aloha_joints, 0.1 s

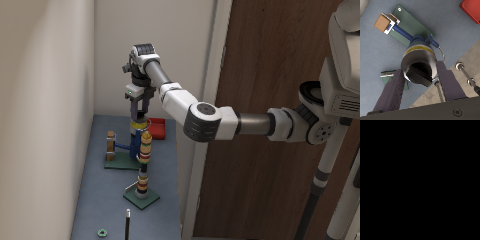R joints -31 96 86 88 84 94 150, 786 -128 223, 0 0 -100, -47 -88 0, 47. Torso joints 658. Camera 544 1287 1189, 6 -82 -56, -98 -14 10
[-0.546, 1.680, 1.510, 1.544, 1.461, 1.637, 2.626, 0.43, 0.658]

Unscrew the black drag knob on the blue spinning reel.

[-0.546, 1.680, 1.508, 1.543, 1.460, 1.638, 2.635, 0.06, 0.658]
